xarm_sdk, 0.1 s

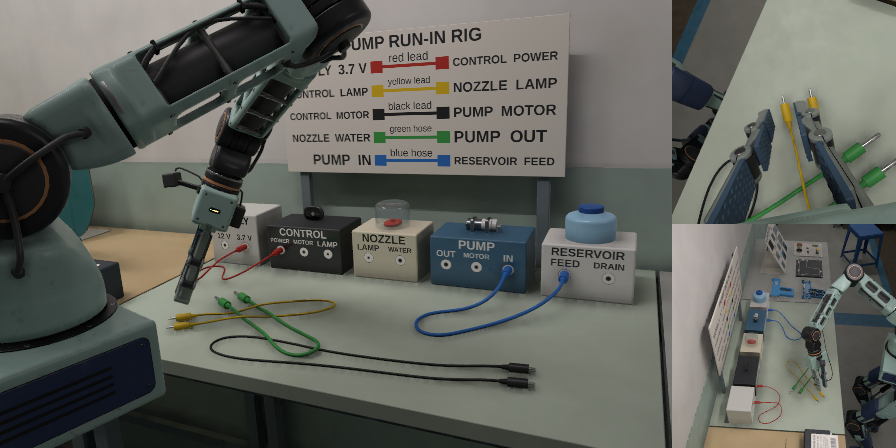R 352 260 75, -35 25 -91, 58 81 0, 27. Base. Camera -161 -600 416, 70 67 -25, 68 -73 -6
arm.set_servo_cartesian([352.2, 259.9, 75.2, 180.0, -25.1, 144.5])
arm.set_gripper_position(165)
base.move(0.0, 0.0, 0.0)

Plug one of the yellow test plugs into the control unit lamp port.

arm.set_servo_cartesian([351.1, 259.8, 57.9, 180.3, -24.9, 143.6])
base.move(0.2, 0.1, 0.0)
